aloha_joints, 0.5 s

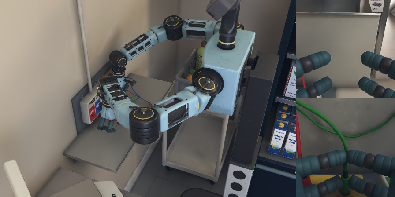R joints 88 4 -109 61 96 -71 -32, 537 2 64, 4 0 -100, 1 100 0, 0, tips 19 -6 109, 19 7 110, -19 10 108, -19 -11 108. L joints 107 72 -113 118 91 -82 -45, 411 297 146, 0 0 -100, 0 100 0, 32, tips 19 24 109, 19 -24 109, -19 -24 109, -19 24 109. Torso joints 850. Camera -161 1224 1152, 32 -72 -62, -92 -40 -1
[1.867, 1.255, -1.969, 2.061, 1.597, -1.426, -0.782, 0.28, 0.019, 0.024, 0.109, 0.019, -0.024, 0.109, -0.019, -0.024, 0.109, -0.019, 0.024, 0.109, 1.541, 0.063, -1.900, 1.068, 1.671, -1.243, -0.565, 0.00, 0.019, -0.006, 0.109, 0.019, 0.007, 0.110, -0.019, 0.010, 0.108, -0.019, -0.011, 0.108, 0.850]

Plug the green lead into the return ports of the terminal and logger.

[1.869, 1.262, -1.968, 2.070, 1.595, -1.428, -0.779, 0.29, 0.019, 0.024, 0.109, 0.019, -0.025, 0.109, -0.019, -0.024, 0.109, -0.019, 0.024, 0.109, 1.548, 0.081, -1.900, 1.114, 1.663, -1.242, -0.537, 0.00, 0.019, -0.003, 0.107, 0.019, 0.002, 0.106, -0.019, 0.007, 0.106, -0.019, -0.007, 0.107, 0.850]
